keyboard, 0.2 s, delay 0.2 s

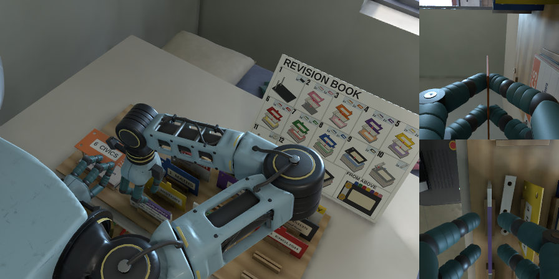R -82 779 487, 0 100 0, 54 0 84, 16, tips 19 -16 131, 19 16 131, -19 16 131, -19 -17 131. L -187 807 572, 53 0 85, 0 100 -1, 0, tips 19 4 130, 19 -7 130, -19 -6 130, -19 5 130. Base. Camera 897, 7 77 64, 100 -9 0

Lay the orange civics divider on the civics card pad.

R> a1 f16 L> f11 k2 j1
